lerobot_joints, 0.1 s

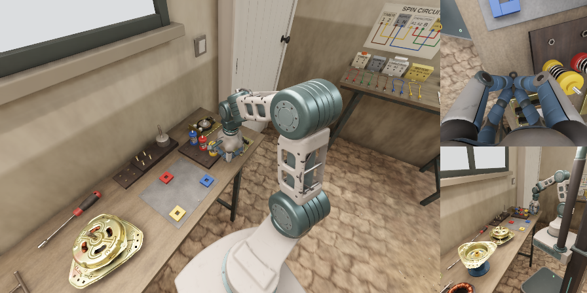R joints 75 -76 11 118 3 46 31, 455 -171 910, 8 -4 -100, 83 -55 9, 9, tips 0 -14 156, 13 0 156, 0 14 156, -14 0 156. Torso joints 561. Base. Camera 10 124 1533, 60 -34 -73, -49 -87 0
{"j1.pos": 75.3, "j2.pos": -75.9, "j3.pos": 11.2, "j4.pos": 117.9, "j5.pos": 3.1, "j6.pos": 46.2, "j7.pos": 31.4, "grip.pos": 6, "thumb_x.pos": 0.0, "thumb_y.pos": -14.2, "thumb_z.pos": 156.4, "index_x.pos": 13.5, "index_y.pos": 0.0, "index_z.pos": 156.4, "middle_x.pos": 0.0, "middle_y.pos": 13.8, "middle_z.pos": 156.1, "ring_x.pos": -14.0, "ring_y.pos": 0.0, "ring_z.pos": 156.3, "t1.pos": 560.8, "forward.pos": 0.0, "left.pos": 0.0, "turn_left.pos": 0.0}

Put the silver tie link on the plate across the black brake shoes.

{"j1.pos": 73.8, "j2.pos": -72.2, "j3.pos": 9.7, "j4.pos": 112.1, "j5.pos": 3.4, "j6.pos": 54.0, "j7.pos": 27.2, "grip.pos": 0, "thumb_x.pos": 0.0, "thumb_y.pos": -4.4, "thumb_z.pos": 151.4, "index_x.pos": -2.1, "index_y.pos": 0.0, "index_z.pos": 147.7, "middle_x.pos": 0.0, "middle_y.pos": -0.5, "middle_z.pos": 148.0, "ring_x.pos": 0.8, "ring_y.pos": 0.0, "ring_z.pos": 148.0, "t1.pos": 560.8, "forward.pos": 0.2, "left.pos": 0.0, "turn_left.pos": 0.0}
